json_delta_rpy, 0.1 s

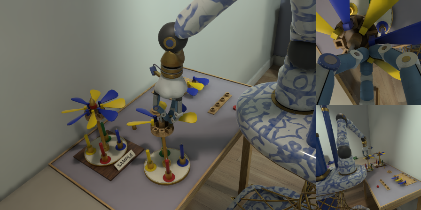R 294 337 217, 8 8 -99, -65 -75 -11, 4, tips 0 -7 146, 10 3 147, -11 3 146. Base. Camera -209 798 761, 62 -52 -59, -69 -71 -10

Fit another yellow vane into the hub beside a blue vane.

{"arm": {"position": {"x": -0.1, "y": -0.5, "z": 0.0}, "rotation": {"roll": 1.0, "pitch": -0.6, "yaw": 0.7}, "grip": 0.05, "thumb": {"thumb_x": 0.0, "thumb_y": -2.2, "thumb_z": 0.2}, "index": {"index_x": 1.9, "index_y": 1.1, "index_z": 0.3}, "middle": {"middle_x": -1.2, "middle_y": 0.5, "middle_z": 0.1}}}
